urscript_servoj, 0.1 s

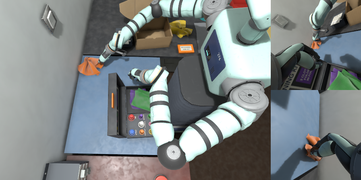R joints 62 42 -65 76 54 -48 17, 645 -166 55, 34 -29 -90, 68 73 2, 0, tips 11 33 105, 18 38 104, 4 41 106. L joints 80 51 -75 127 65 -76 89, 432 26 181, 7 -5 -100, -82 57 -9, 10, tips 13 -28 104, 18 -51 105, 4 -50 105. Torso joints 264. Base. Camera 450 379 870, -2 -39 -92, -100 1 2
servoj([1.0899, 0.7317, -1.1275, 1.3230, 0.9386, -0.8374, 0.2963]) # right
rq_move(255) # right
set_thumb([0.011, 0.033, 0.105]) # right
set_index([0.018, 0.038, 0.104]) # right
set_middle([0.004, 0.041, 0.106]) # right
servoj([1.3977, 0.8981, -1.3144, 2.2094, 1.1402, -1.3256, 1.5476]) # left
rq_move(222) # left
set_thumb([0.013, -0.028, 0.104]) # left
set_index([0.018, -0.051, 0.105]) # left
set_middle([0.004, -0.050, 0.105]) # left
set_torso([0.264])
set_base([0.000, 0.000, 0.0000])

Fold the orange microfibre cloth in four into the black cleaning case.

servoj([1.1117, 0.7547, -1.1122, 1.3709, 0.9949, -0.9344, 0.4478]) # right
set_thumb([0.016, 0.061, 0.091]) # right
set_index([0.015, 0.024, 0.096]) # right
set_middle([0.004, 0.031, 0.100]) # right
servoj([1.3961, 0.8976, -1.3153, 2.2088, 1.1376, -1.3253, 1.5473]) # left
rq_move(221) # left
set_thumb([0.013, -0.027, 0.104]) # left
